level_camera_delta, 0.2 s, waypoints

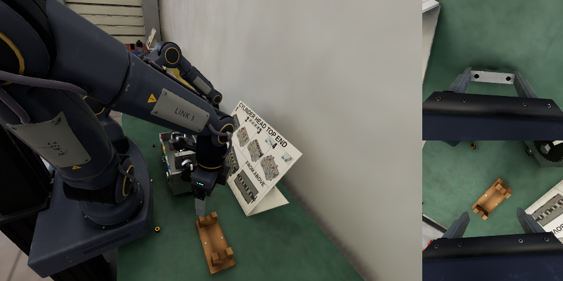R 15 423 336, 0 100 0, 37 0 93, 93. L 35 611 940, 0 100 0, -69 0 72, 79. Base. Camera 629, 3 58 82, 100 -5 0

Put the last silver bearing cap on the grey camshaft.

R500500500 L500481500500495500487 B500500500
